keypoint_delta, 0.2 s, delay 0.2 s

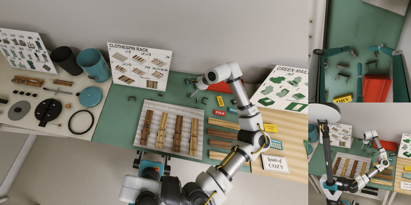R 258 744 383, -14 97 20, 49 -11 86, 61, tips 0 -37 199, 32 19 199, -32 19 199. Base. Camera 1633, 0 93 36, 100 1 0

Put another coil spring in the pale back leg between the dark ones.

R501508501506501504498500498t500500500i500500499m500501500 B500500500
